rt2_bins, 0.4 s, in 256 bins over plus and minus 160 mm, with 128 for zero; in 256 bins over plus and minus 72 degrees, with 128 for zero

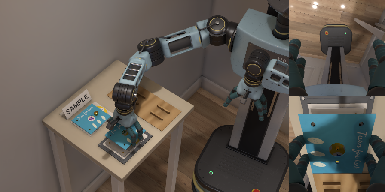R 552 -382 54, -1 1 -100, -19 -98 -1, 100, tips 19 -57 131, 19 59 132, -19 59 132, -19 -58 132. L 348 -11 203, 0 0 -100, 0 -100 0, 112, tips 19 66 131, 19 -66 131, -19 -66 131, -19 66 131. Base. Camera 1484 165 1496, -59 -30 -75, -47 88 2

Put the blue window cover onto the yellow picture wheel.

0 129 127 128 128 128 128 61 128 128 128 128 128 128 128 128 128 128 128 128 128 128 128 128 128 128 0 128 128 128 128 128 128 128 128 128 128 128 128 128 128 128
